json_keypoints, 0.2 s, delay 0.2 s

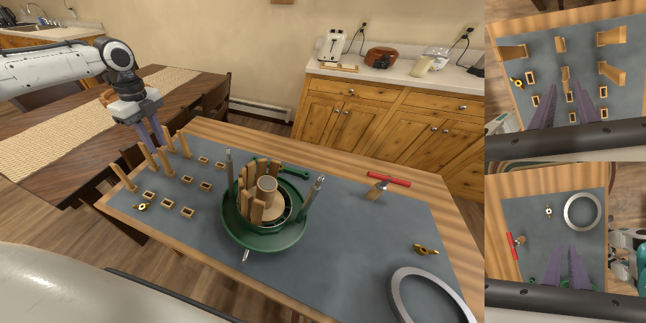R 380 -330 313, 0 0 -100, -93 36 0, 12. L 467 414 162, 0 0 -100, 99 -11 0, 32. Base. Head 17 46. Camera 147 24 521, 67 21 -72, 29 -96 0
{"right": {"points": [380.2, -329.9, 433.3, 394.7, -335.4, 313.2, 365.1, -324.2, 313.3]}, "left": {"points": [467.3, 413.8, 282.0, 492.8, 410.9, 161.9, 441.0, 416.4, 162.1]}, "base": [0.0, 0.0, 0.000], "head": [0.299, 0.800]}

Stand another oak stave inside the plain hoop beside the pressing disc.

{"right": {"points": [380.0, -330.2, 433.2, 394.5, -335.7, 313.2, 364.9, -324.4, 313.3]}, "left": {"points": [467.1, 414.6, 248.2, 492.8, 411.7, 128.1, 441.0, 417.2, 128.2]}}
